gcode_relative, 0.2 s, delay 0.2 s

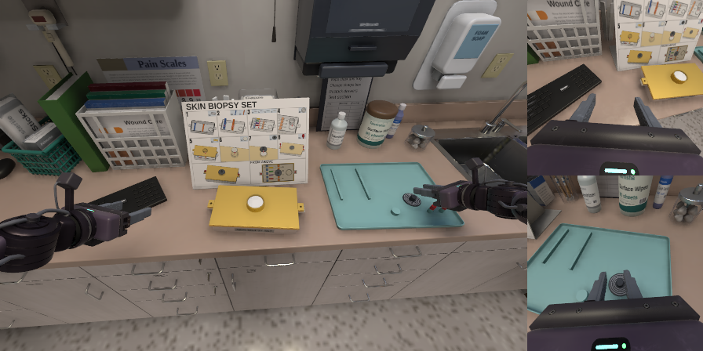R 572 -536 78, 73 22 -64, 29 -96 0, 30. L 467 294 179, 73 -22 -64, -28 -96 0, 69. Base. Head -3 46. Camera 135 -6 625, 69 -4 -72, -5 -100 0

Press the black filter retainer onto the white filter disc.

T1 G91 G1 X-0.8 Y0.4 Z-6.5
